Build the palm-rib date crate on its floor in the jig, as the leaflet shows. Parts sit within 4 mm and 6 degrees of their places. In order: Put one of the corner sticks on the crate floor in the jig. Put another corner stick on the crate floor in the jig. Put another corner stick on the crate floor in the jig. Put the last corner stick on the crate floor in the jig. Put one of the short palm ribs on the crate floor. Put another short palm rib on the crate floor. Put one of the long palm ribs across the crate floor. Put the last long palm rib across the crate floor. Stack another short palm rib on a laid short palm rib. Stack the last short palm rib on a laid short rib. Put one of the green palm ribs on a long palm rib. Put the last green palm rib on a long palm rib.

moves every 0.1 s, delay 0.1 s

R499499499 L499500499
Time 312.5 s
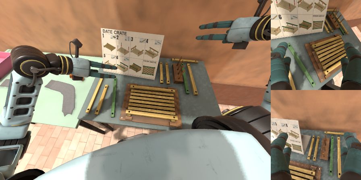C559 R582547348483555581598517509112t519434631i519566631m481566631r481434631e615577264 L465573324560564549578467447112t519566631i519434631m481434631r481566631e396585248 E484559

L501499499500500499500
L505497498499500495500
L512493497498500489500e502503499
R500499498 L520487496495499480500e502504497
L527479495492499471500e503506496
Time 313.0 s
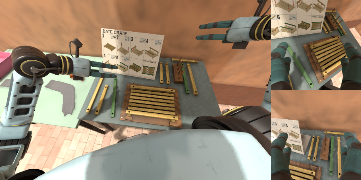C559 R582547348483556581598517509112t519434631i519566631m481566631r481434631e615577264 L468572323564560548576461448112t519566631i519434631m481434631r481566631e397585248 E484559

L532470494488498461500e505509495
L533459494484497451500e507511493
L529448495478496442500e508514491
L518436498470495431500e510516488
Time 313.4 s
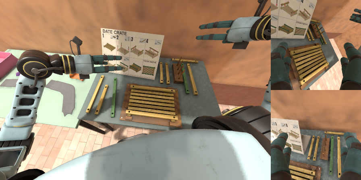C559 R582547348483556581598517509112t519434631i519566631m481566631r481434631e615577264 L479561322583534543552426458112t519566631i519434631m481434631r481566631e399588247 E484559

L501426503462495422500e512518485
L478423512454497413500e514520483
L451431523447499406500e516521480
L425450536442501399500e517522478
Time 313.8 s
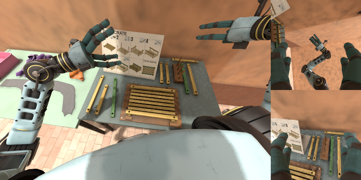C559 R582547348483556581598517509112t519434631i519566631m481566631r481434631e615577264 L479537324586476546474403498112t519566631i519434631m481434631r481566631e402593242 E484559

L402479547439502393500
L388518553437501388500
L385561552437500385500e523522474
L394604543439496384500e523520473
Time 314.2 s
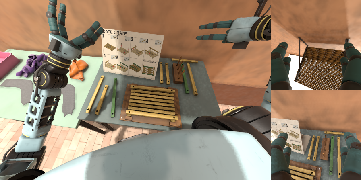C559 R582547348483556581598517509112t519434631i519566631m481566631r481434631e615577264 L448530339532444576408501539112t519566631i519434631m481434631r481566631e407600234 E484559

L409621522444493385500e523518474
L426607496455493390500e524516475
L441581475466492395500e521513477
L455559462474492402500e517510480
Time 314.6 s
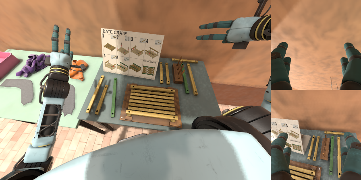C559 R582547348483556581598517509112t519434631i519566631m481566631r481434631e615577264 L417565347483494598482598503112t519566631i519434631m481434631r481566631e414605225 E484559

L468546456477491409500e513507482
L472543449477488420500e502501481
L466543442473481433500e485492476
L460541436470476445500e471484472
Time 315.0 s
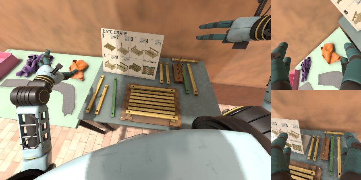C559 R582547348483556581598517509112t519434631i519566631m481566631r481434631e615577265 L406582333488536592574566483112t519566631i519434631m481434631r481566631e415606218 E484559

L459533435469473456500e465478473
L465523438471473465500e466477477
L473514444475476473500e470477481
R500500499 L480507453479479480500e475480486
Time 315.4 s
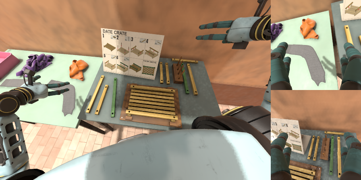C559 R582547348483555581598517509112t519434631i519566631m481566631r481434631e615578265 L394594312492568573598517495112t519566631i519434631m481434631r481566631e406599210 E484559

L486503463484484485500e480483490
L491500475489488490500e486487494
L495499485493493495500
hold
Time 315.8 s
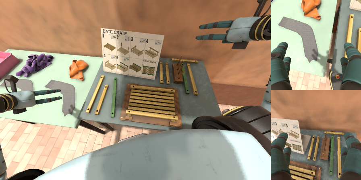C559 R582547348483556581598517509112t519434631i519566631m481566631r481434631e615577265 L390595301493581559599500511112t519566631i519434631m481434631r481566631e401595207 E484559

hold
hold
hold
hold
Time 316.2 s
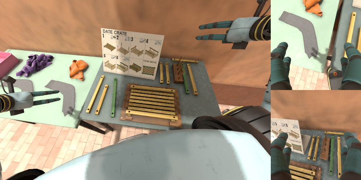C559 R582547348483556581598517509112t519434631i519566631m481566631r481434631e615577265 L389595300493582557599500513112t519566631i519434631m481434631r481566631e400594207 E484559

hold
L499499498
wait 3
B499499500
B496492497
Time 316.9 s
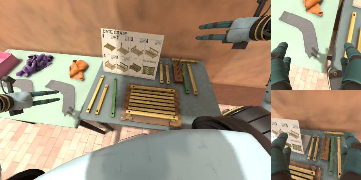C559 R582547348483556581598517509112t519434631i519566631m481566631r481434631e616577265 L389595299493582557599500513112t519566631i519434631m481434631r481566631e400594206 E484559

B489479492
B481466487
B475456483
B471449481
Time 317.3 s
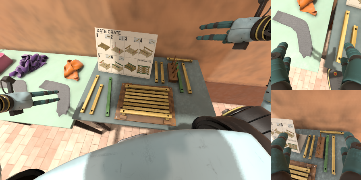C559 R583547348483556581598517509112t519434631i519566631m481566631r481434631e616578264 L390595299493582557599500513112t519566631i519434631m481434631r481566631e402594206 E484559

B470447480
B472451481
B477459484
B484470489
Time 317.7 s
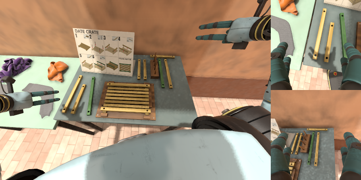C559 R582547348483555581598517509112t519434631i519566631m481566631r481434631e614577265 L389594299492582557599501513112t519566631i519434631m481434631r481566631e399594207 E484559

B491484494
hold
hold
hold
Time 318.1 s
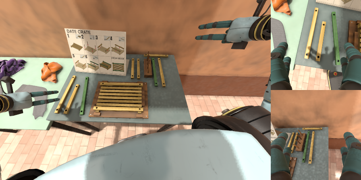C559 R581547348483555581598517509112t519434631i519566631m481566631r481434631e615577265 L389595299493582557599500513112t519566631i519434631m481434631r481566631e400594206 E484559

hold
hold
hold
hold
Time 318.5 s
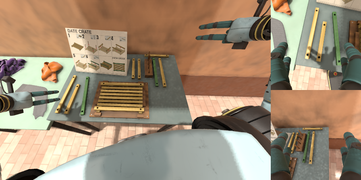C559 R582547348483556581598517509112t519434631i519566631m481566631r481434631e615578265 L389595299492582557599500513112t519566631i519434631m481434631r481566631e400594206 E484559

hold
E503500
E519498
E543495
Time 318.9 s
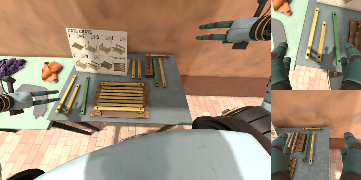C559 R584547347484556582598517507112t519434631i519566631m481566631r481434631e616577263 L390595301493582557599500511112t519566631i519434631m481434631r481566631e400594208 E485559

E562493
E560494
hold
hold
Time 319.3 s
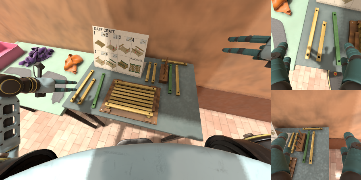C557 R608547325503556583597517485112t519434631i519566631m481566631r481434631e620578235 L409595324507582557599500488112t519566631i519434631m481434631r481566631e397595231 E499557

hold
hold
hold
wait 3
R496499501501499503500
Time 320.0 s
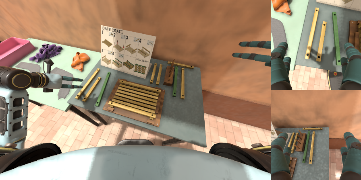C557 R610547322505556583597517482112t519434631i519566631m481566631r481434631e620578233 L411595326508582557599500486112t519566631i519434631m481434631r481566631e397595234 E500557

R490498505504496508500
R481495510507492515500e496507502
R471490515511488524500e494510503
R462482518514485534500e492512505
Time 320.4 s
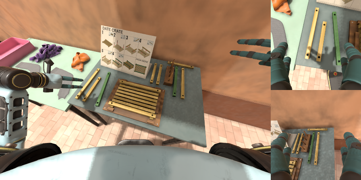C557 R605546325493550586595531490112t519434631i519566631m481566631r481434631e619580233 L411595326508582557599500486112t519566631i519434631m481434631r481566631e397595234 E500557

R456472519517482545500e490516507
R455459517519481556500e487520510
R460445514520479569500e484523512
R472433510519478581500e480525515
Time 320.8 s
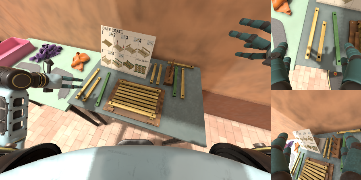C557 R590534331455518587563576517112t519434631i519566631m481566631r481434631e616584236 L411595326508582557599500486112t519566631i519434631m481434631r481566631e397595234 E500557

R490427508514476595500e477526518
R510430510505472607500e474527522
R525446521493464620500e472526527
R526473539479452628500e470524531
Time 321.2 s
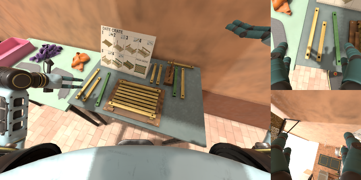C557 R588511335449451571454585526112t519434631i519566631m481566631r481434631e609592243 L411596326508582557599500486112t519566631i519434631m481434631r481566631e397595234 E500557

R512507559467439631500
R487539575459431629500
R455568583453429624500e471513534
R423592582447433619500e473509533
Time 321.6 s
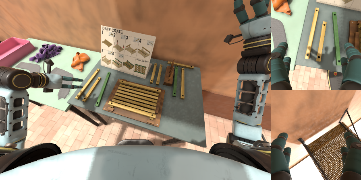C557 R589516356490435575420461455112t519434631i519566631m481566631r481434631e599598253 L411596326508582557599500486112t519566631i519434631m481434631r481566631e397595233 E500557

R395613572439440614500e475505532
R382629554429453605500e481499532
R392635532421469588500e489492532
R425629511418484565500e499484532
